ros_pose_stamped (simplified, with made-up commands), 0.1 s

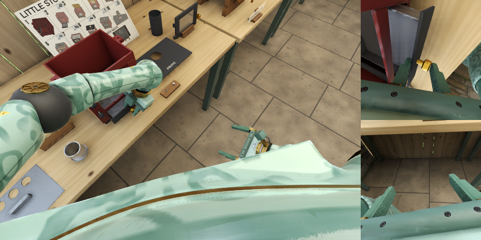R 284 -261 9, 65 57 -51, 71 -69 13, 110. L 491 90 62, 4 48 -88, -78 -54 -33, 39. Base. Head -14 64. Camera 107 -16 655, 43 -11 -90, -25 -97 0
right_pose: {position: {x: 0.2836, y: -0.2605, z: 0.0089}, orientation: {x: -0.788, y: -0.367, z: -0.475, w: 0.138}}
right_gripper: {position: 0.1100}
left_pose: {position: {x: 0.4908, y: 0.0900, z: 0.0618}, orientation: {x: -0.872, y: 0.422, z: 0.088, w: 0.231}}
left_gripper: {position: 0.0386}
base: {forward: 0.0000, left: 0.0000, turn_left: 0.000}
head: {pan: -0.252, tilt: 1.110}

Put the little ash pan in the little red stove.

right_pose: {position: {x: 0.2833, y: -0.2605, z: 0.0090}, orientation: {x: -0.788, y: -0.367, z: -0.475, w: 0.138}}
left_pose: {position: {x: 0.4913, y: 0.0908, z: 0.0614}, orientation: {x: -0.872, y: 0.422, z: 0.088, w: 0.231}}
left_gripper: {position: 0.0536}
base: {forward: 0.0001, left: 0.0000, turn_left: 0.000}
